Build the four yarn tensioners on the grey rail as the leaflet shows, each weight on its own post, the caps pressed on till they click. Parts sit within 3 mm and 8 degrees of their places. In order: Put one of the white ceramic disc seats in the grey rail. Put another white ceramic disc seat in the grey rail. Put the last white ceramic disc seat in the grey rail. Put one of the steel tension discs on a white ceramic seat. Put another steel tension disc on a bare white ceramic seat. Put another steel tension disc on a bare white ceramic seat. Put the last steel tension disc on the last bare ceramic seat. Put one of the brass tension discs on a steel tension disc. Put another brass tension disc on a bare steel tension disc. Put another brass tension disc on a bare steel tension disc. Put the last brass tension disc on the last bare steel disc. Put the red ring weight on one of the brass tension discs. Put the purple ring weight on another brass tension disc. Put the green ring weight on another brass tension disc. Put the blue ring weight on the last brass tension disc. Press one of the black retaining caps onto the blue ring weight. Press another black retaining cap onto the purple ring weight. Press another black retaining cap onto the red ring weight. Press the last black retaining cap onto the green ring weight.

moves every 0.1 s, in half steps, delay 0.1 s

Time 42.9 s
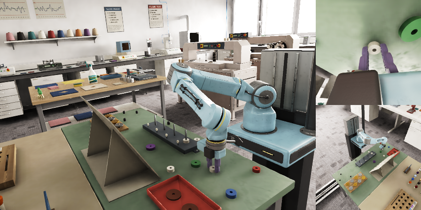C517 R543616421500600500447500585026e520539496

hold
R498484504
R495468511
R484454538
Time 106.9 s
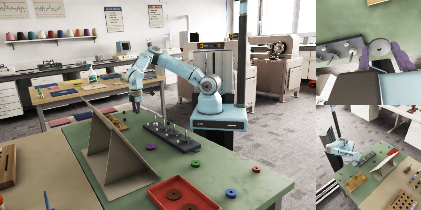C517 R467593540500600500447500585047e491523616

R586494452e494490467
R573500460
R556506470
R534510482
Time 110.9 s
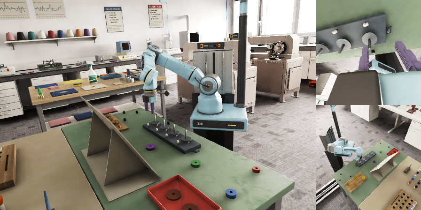C517 R482593532500600500447500585056e491521611

R412508562e510512537
R412512562e505516531
R413512560e501518524
R413514558e498520518
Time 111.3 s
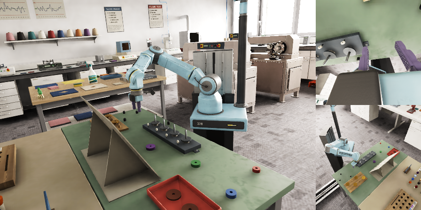C517 R463594546501600500447500585056e493523620

R413516560e494522513
R413518560e491526509
R413518558
R413518558
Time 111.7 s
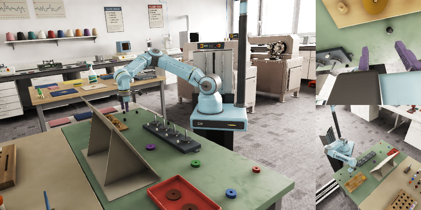C517 R443597559501600500447501585056e492528623

R415518559
R415520559
R421520553
R435518543
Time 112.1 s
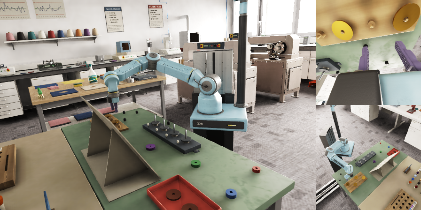C517 R424601572501600500447501585056e488535621

R454516529
R476512515
R489508505
hold
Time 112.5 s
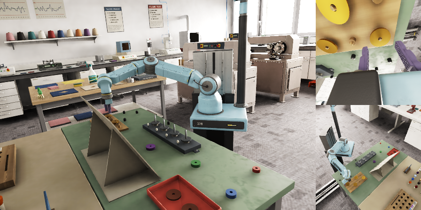C517 R414605579500600500447501585056e485540618

hold
R500500500
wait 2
R496508498
R493516495
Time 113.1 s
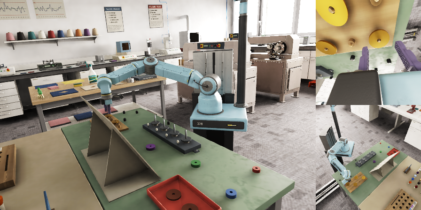C517 R413605580500600500447500585056e484540618

R494524495
R498524500
R498516504
R498508504
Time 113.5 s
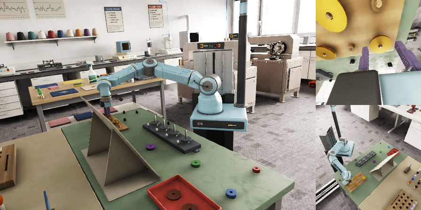C517 R412609579500600500447500585056e483543617

hold
R500500502
R500500502500500500483
hold
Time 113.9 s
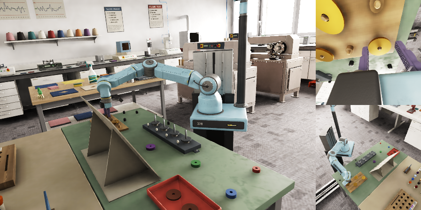C517 R412610579500600500447500585056e483544618

hold
hold
hold
hold
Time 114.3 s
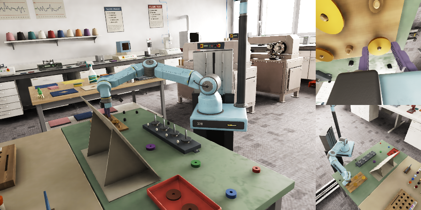C517 R412610580500600500447500585047e483544618

hold
hold
R500488498
R502476496
R515468490
